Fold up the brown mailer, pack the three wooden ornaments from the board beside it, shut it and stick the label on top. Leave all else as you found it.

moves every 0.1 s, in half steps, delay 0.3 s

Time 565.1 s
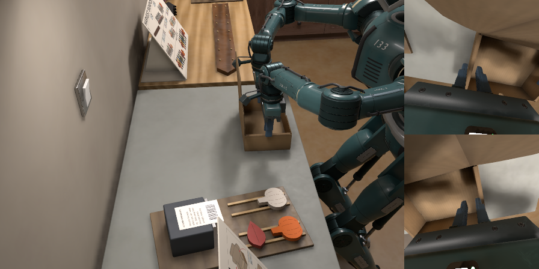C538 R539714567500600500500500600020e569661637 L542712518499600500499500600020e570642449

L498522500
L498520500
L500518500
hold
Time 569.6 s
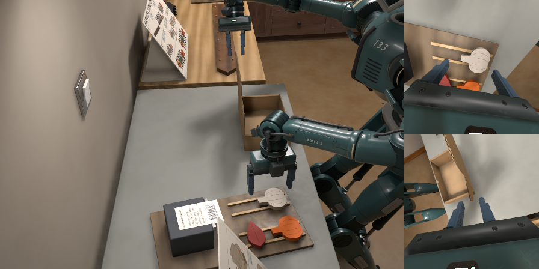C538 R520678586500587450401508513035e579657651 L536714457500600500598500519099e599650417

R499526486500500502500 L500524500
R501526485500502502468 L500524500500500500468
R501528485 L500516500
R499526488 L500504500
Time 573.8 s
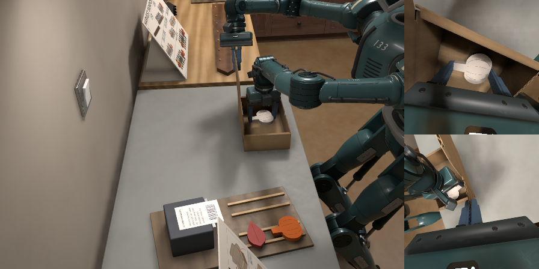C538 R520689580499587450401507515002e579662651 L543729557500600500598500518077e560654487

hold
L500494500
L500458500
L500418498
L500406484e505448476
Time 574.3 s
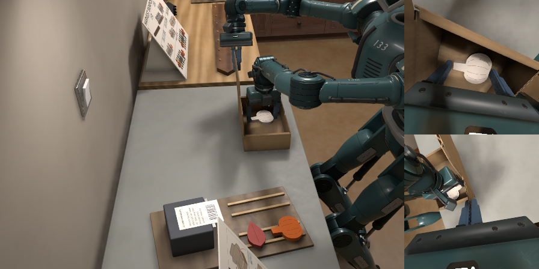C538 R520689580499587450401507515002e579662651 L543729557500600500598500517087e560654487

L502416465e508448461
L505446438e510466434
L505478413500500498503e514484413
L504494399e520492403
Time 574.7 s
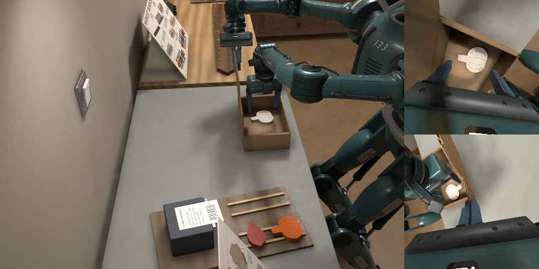C538 R520689580499587450401507515002e579662651 L543714556500600500598500517087e560646484

L506496398e526494406
L506496398
L504496399498500500500
L504498399
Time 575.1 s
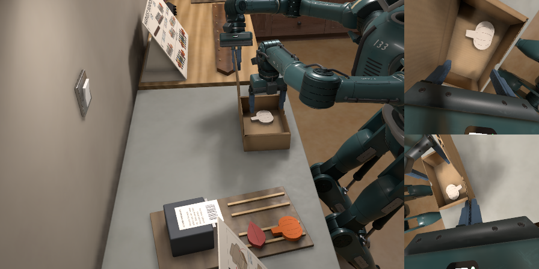C538 R520689580499587450401507515002e579662651 L544707538500600500598500517090e563641466

L504500399e549502417
L502504397e554506420
L500506398e556512428
L500510398e558512436
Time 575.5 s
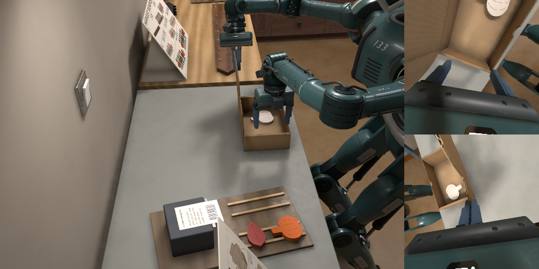C538 R520689580499587450401507515002e579662651 L545706516499600500599500517090e572641446

L498512398
L498512398
L498512398
L496512400498498500500
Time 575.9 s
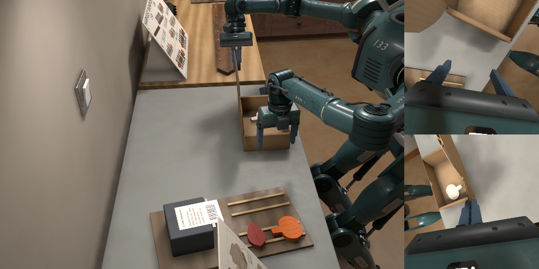C538 R520689580499587450401507515002e579662651 L545707493500600500599500517090e585643429

L498512398
L498512398498500498500
L498512398e550506477
L498512400
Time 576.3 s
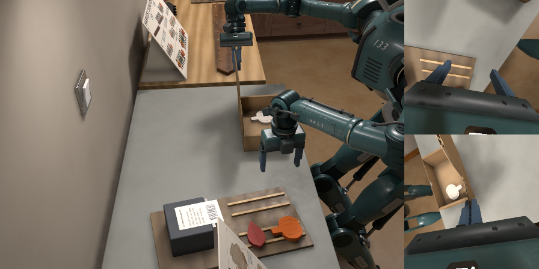C538 R520689580499587450401507515002e579662651 L545710471499600501598500518090e598648418

L498510400
L498512398
L500512406
L500506443
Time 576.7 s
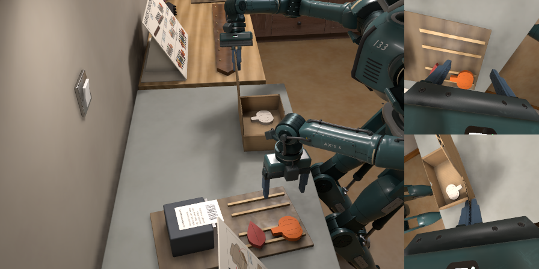C538 R520689580499587450401507515002e579662651 L544712449500600500598500517090e610650413

hold
hold
hold
hold
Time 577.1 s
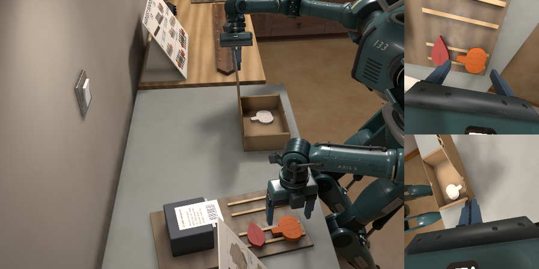C538 R520689580498587450401507515002e579662651 L544714430500600501598500517090e616653410

hold
L498522502
L497544503
L498542500
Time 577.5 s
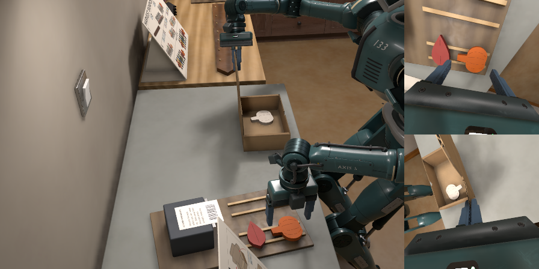C538 R520689580498587450401507515002e579662651 L544714430500600500598500518090e616653410

L498530500
L500524500
L500522500
L500514500
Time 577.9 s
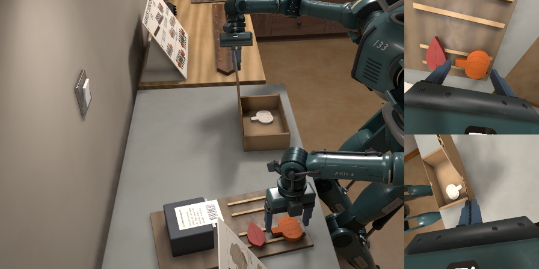C538 R520689580499587450401507515002e579662651 L543722430500600500598500518090e615654411

hold
hold
L500500500500500500477
hold
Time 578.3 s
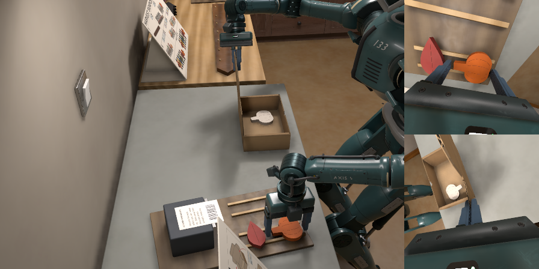C538 R520689580498587450401507515002e579662651 L543726430500600500598500518090e614655411

hold
hold
hold
hold
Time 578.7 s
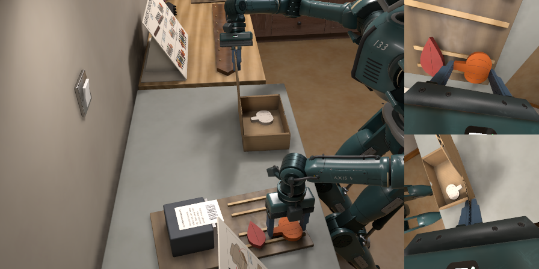C538 R520689580498587450401507515002e579662651 L543726430500600500598500518077e614655411

L498456500
L499416506e512482497
L501412531e500476502
L498432558500500500500
L497462580
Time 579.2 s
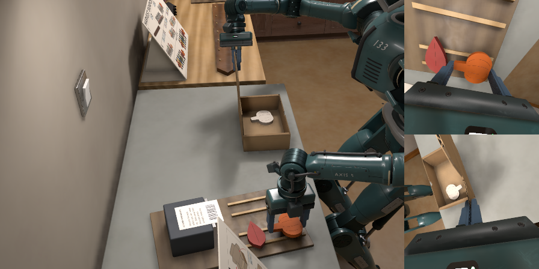C538 R519689580499587450401507515002e579662651 L543719431499600500598501518077e615654411

L498486595
L500498602
L500500604
L500500602e448482526
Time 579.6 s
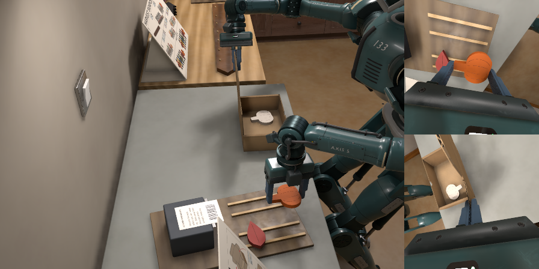C538 R520689580498587450401507515002e579662651 L543707444499600500598501518077e613650412

L498500603
L498500603
L500500602
L500500600e439488548
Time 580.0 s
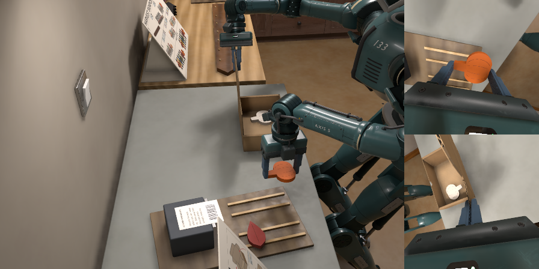C538 R520689580498587450401507515002e579662651 L544707467500600499598500518077e602647417

L500500602e440482554
L498500603502500500500e441488558
L498500601e443490566
L498502601e446490571
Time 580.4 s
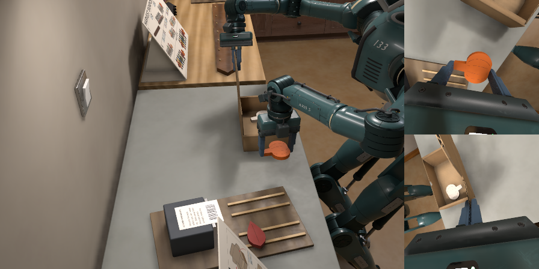C538 R520689580498587450401507515002e579662651 L544707489500600499598500518077e588644426

L496502601e449498575
L494504602e452500580
L495510597e458504581
L496538577e468516569
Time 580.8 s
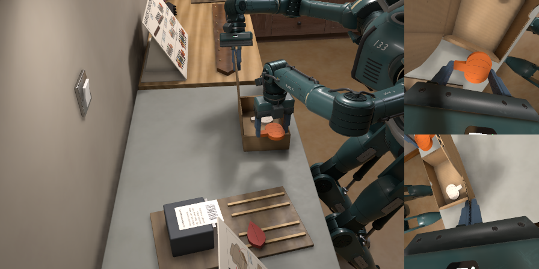C538 R520689580498587450401507515002e579662651 L544707512500600499598500518077e574641442

L497568550e478528548
L497582523
L497580505
L500560498
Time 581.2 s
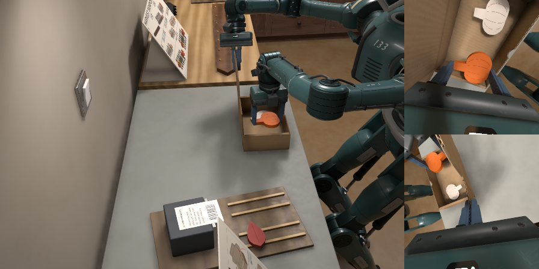C538 R520689580498587450401507515002e579662651 L543713531500600499598500518077e565643459

L500534498
L500514500
hold
hold
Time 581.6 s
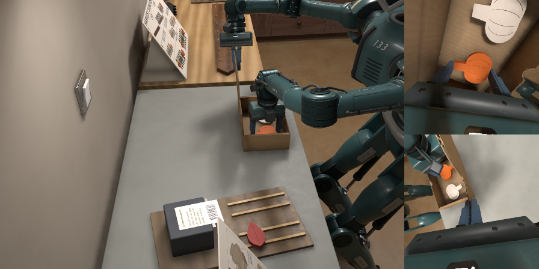C538 R520689580499587450401507515002e579662651 L543728532500600499598500518077e563651463

hold
L500500500500500500511
hold
hold
hold
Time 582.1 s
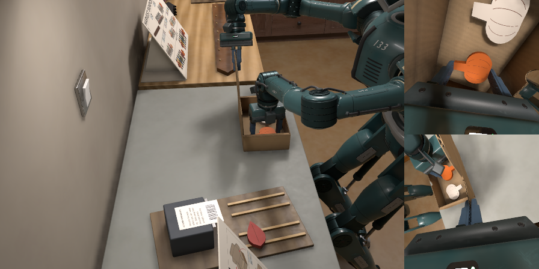C538 R520689580499587450401507515002e579662651 L543729532500600499598500518077e563652463

L500476500
L500432500
L500406492e512450479
L502408473e519448465
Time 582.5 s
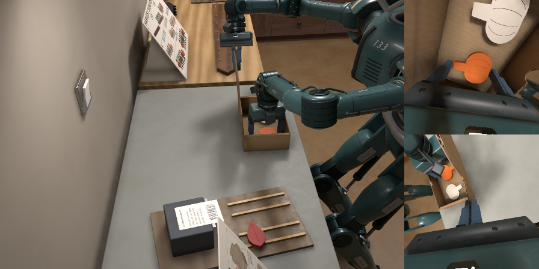C538 R520689580499587450401507515002e579662651 L543728532500600499598500518088e563652463

L504430446e527460447
L507462419
L505486401500498500500
L501496393
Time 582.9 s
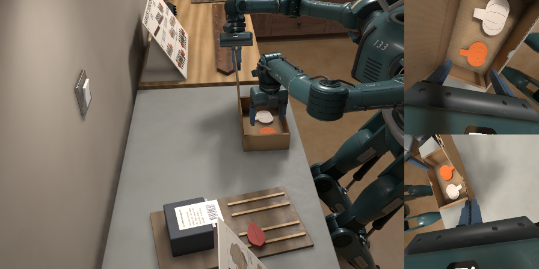C538 R520689580498587450401507515002e579662651 L543709528499600500598501518088e565643459

L493500393500498498495
L483506395e550504438
L477512396498498500494
L473510397498498500500
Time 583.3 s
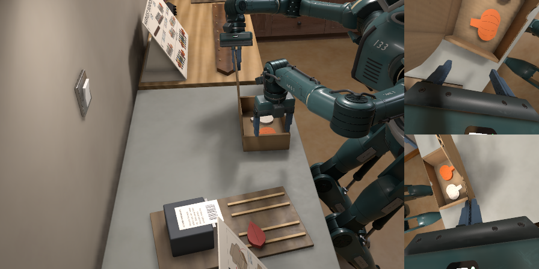C538 R520689580499587450401507515002e579662651 L544706506499600500598501519088e575642441

L476512399498498498497
L473512397
L473512397498500500497
L475512397e535508474
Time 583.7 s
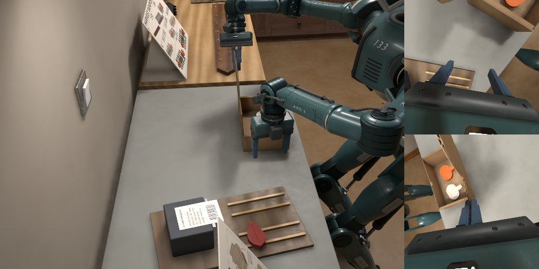C538 R520689580499587450401507515002e579662651 L539708483500600500598500520077e586644428

L476512399500498500497e532502479
L474510399
L474510399498498500497
L476512399
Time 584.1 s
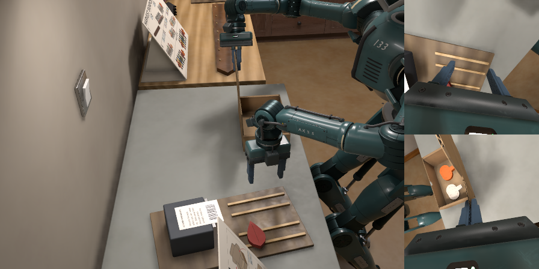C538 R520689580499587450401507515002e579662651 L533711461500600500598500520071e594648421

L475512397498498500497
L474510399
L481508424
L490504465
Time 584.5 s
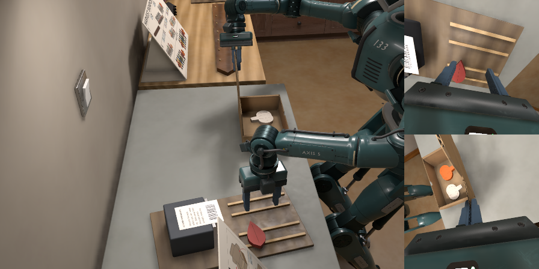C538 R520689580499587450401507515002e579662651 L527713439500600500598500522065e598650418

hold
hold
hold
hold
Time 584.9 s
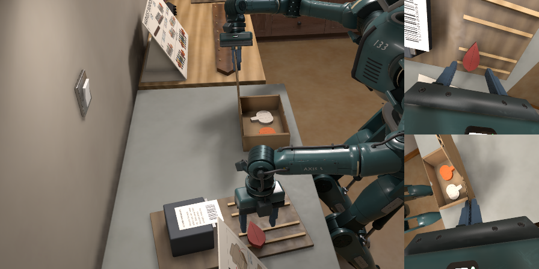C538 R520689580499587450401507515002e579662651 L523714425500600500598500522065e598651418

L500522500502500500500
L500542498
L498542498502500502500e498504502
L498530500e496504501
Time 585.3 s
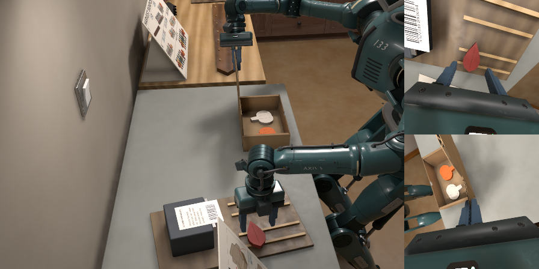C538 R520689580499587450401507515002e579662651 L523715426499600500598501522065e598651418

L500522500500500500500e496510501
L500524500e497504503
Le498504500
L500504500
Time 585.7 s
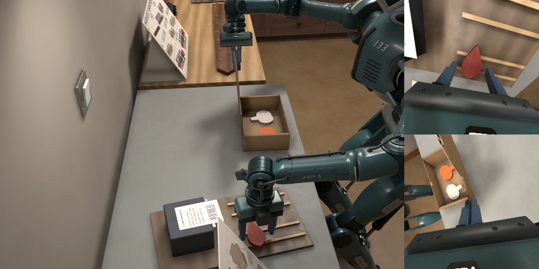C538 R520689580499587450401507515002e579662651 L523723426499600502598500522065e597653419

hold
L500500500500500500468
hold
hold
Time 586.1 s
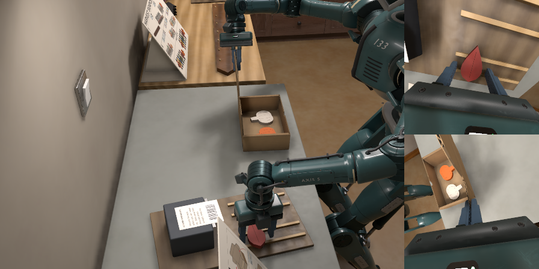C538 R520689580498587450401507515002e579661651 L523726426499600501598500522065e597654419

hold
hold
hold
hold
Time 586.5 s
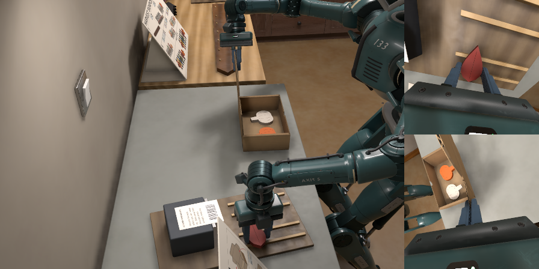C538 R520689580498587450401507515002e579661651 L523725426499600501598500522045e597654419

hold
L500456500
L501414506
L507412531
L513434561e508474498
L518464582e500478502
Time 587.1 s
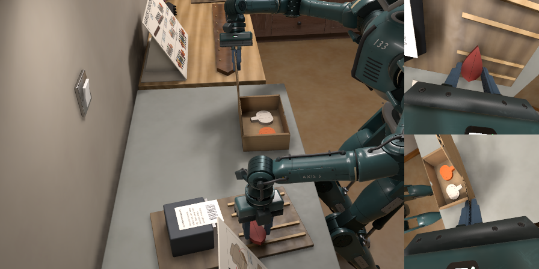C538 R519689580499587450401507515002e579661651 L523719426499600501598501522044e597653418

L521488596
L522498602
L522500602
L524502601
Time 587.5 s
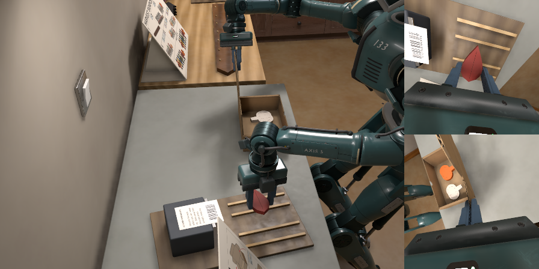C538 R520689580498587450401507515002e579662651 L527707440499600501598501522044e599648418

L524502601e475486518
L523500604
L523498604
L524500601
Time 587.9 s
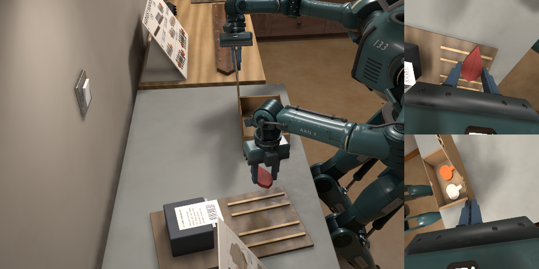C538 R520689580498587450401507515002e579662651 L533707462500600500598500522044e596647420

L524500601
L522500602e453486547
L522500602e452482554
L517500603
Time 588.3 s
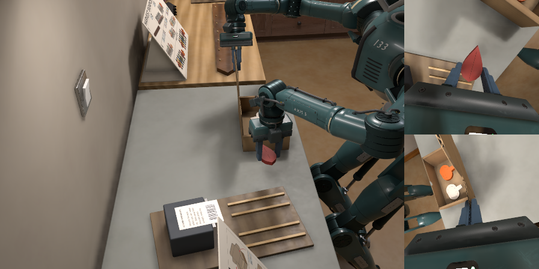C538 R520689580498587450401507515002e579662651 L538707485500600500598500522044e588645426

L511502604
L504504603
L499504605e455494582
L497504605e460494587
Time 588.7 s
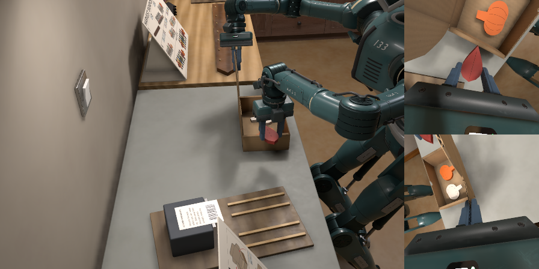C538 R520689580498587450401507515002e579662651 L543707507500600500598500522044e577642438

L496506603e465502590
L496522593e471512584
L496544577
L497566544
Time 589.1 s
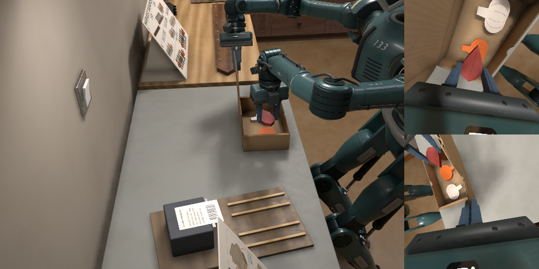C538 R520689580498587450401507515002e579662651 L543708530500600499598500522044e566641457

L497578513
L498562498
L500538498
L500516500
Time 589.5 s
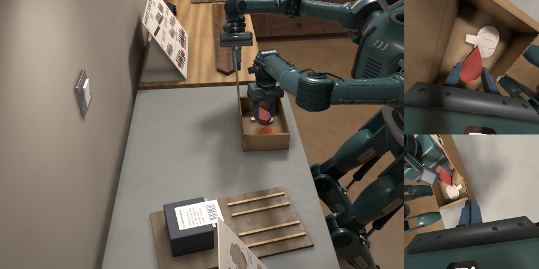C538 R520689580498587450401507515002e579662651 L542719544500600499598500522044e561646473

hold
hold
L500500498500500500510
hold
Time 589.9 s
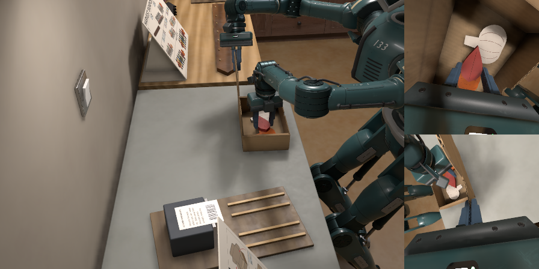C538 R520689580499587450401507515002e579662651 L542726544500600500598500522044e560652473

hold
hold
L500476500
L500434500e505462493
L500406502502500500496e507446494
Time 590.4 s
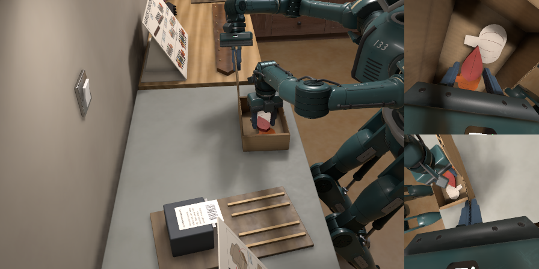C538 R520689580499587450401507515002e579662651 L542726544500600500598500522054e560652473

L501398504502502500500e509446494
L502400510506504501487e510454492
L503408516513506501500e510464490
L504414520516510500482e510472488
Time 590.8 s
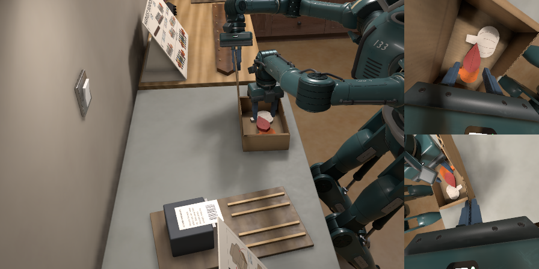C538 R520689580499587450401507515002e579662651 L542713544500600500598500522050e561645472

L505418523517510502500e510476488
L503422524519510502481e508478492
L500420527519512502500
L493414532519512502485
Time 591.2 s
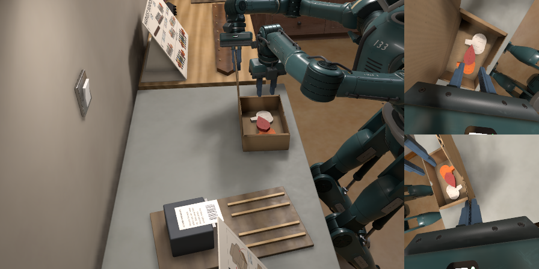C538 R520689580499587450401507515002e579662651 L543692547499600509599499517029e564636469

L482412539519510502500
L467414544519510502500
L455422547517510502500
L438442544513508501500e498486558
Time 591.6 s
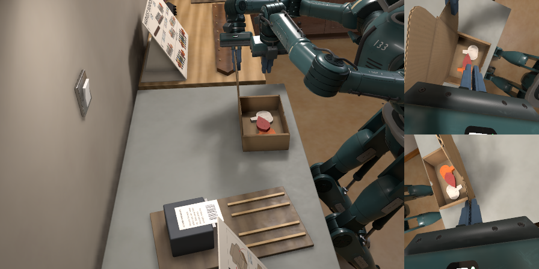C538 R520689580498587450401507515002e579662651 L543674553499597523600500508000e565631469

L420468538508504500500e499490570
L412490530
L413510521
L423532515
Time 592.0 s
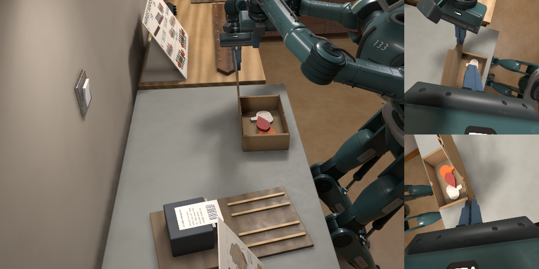C538 R520689580498587450401507515002e579662651 L533657563500594535600500501000e565628479

L455566508
L482580502
L494552499
L498516500500500502500
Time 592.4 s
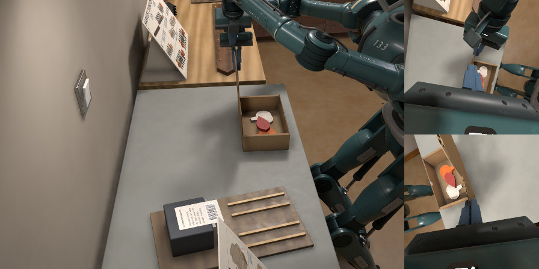C538 R520689580499587450401507515002e579662651 L515658569501593537600499500000e565631497

hold
hold
hold
L520492500
